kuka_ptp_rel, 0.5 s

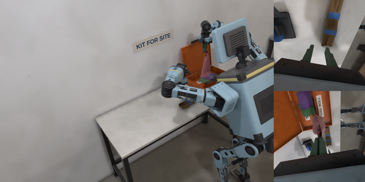R joints 151 10 -89 62 -62 111 -36, 517 -58 405, -1 0 -100, -100 -7 1, 3. L joints 128 47 -96 109 -83 90 -33, 484 221 148, 1 1 -100, -100 8 -1, 37. Torso joints 400. Base. Camera -707 1176 1213, 75 -34 -56, -49 -86 -13

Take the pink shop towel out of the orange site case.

R: PTP_REL {A1 0.00, A2 0.08, A3 0.01, A4 0.09, A5 0.01, A6 -0.01, A7 0.01}
R: GRIP(5.8)
L: PTP_REL {A1 0.01, A2 -0.05, A3 0.00, A4 0.00, A5 0.01, A6 0.02, A7 0.05}
SET_base({forward -1.2, left 30.5, turn_left 0.00})
